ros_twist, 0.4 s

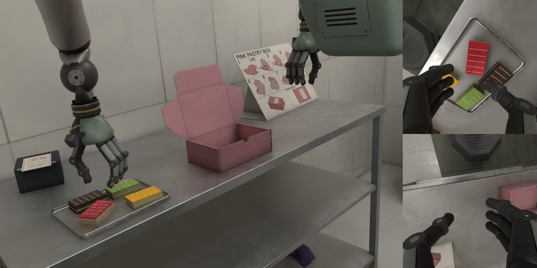R 416 -264 998, 1 18 -98, 4 98 18, 53, tips 0 -36 145, 23 35 147, 0 35 146, -23 34 147. L 466 437 895, -1 -1 -100, 81 58 -1, 53, tips 0 36 145, 23 -35 146, 0 -35 146, -23 -35 146. Base. Camera -317 743 1214, 76 -59 -29, -63 -77 -10

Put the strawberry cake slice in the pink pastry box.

right_twist: {linear: {x: 0.000, y: 0.001, z: 0.000}, angular: {x: 0.00, y: 0.00, z: 0.00}}
right_gripper: {position: 0.054}
right_thumb: {thumb_x: 0.000, thumb_y: 0.000, thumb_z: 0.000}
right_index: {index_x: 0.000, index_y: 0.000, index_z: 0.000}
right_middle: {middle_x: 0.000, middle_y: 0.000, middle_z: 0.000}
right_ring: {ring_x: 0.000, ring_y: 0.000, ring_z: 0.000}
left_twist: {linear: {x: -0.010, y: 0.045, z: -0.024}, angular: {x: 0.03, y: 0.00, z: -0.07}}
left_gripper: {position: 0.054}
left_thumb: {thumb_x: 0.000, thumb_y: 0.000, thumb_z: 0.000}
left_index: {index_x: 0.000, index_y: 0.000, index_z: 0.000}
left_middle: {middle_x: 0.000, middle_y: 0.000, middle_z: 0.000}
left_ring: {ring_x: 0.000, ring_y: 0.000, ring_z: 0.000}
cmd_vel: {linear: {x: 0.000, y: 0.000}, angular: {z: 0.000}}
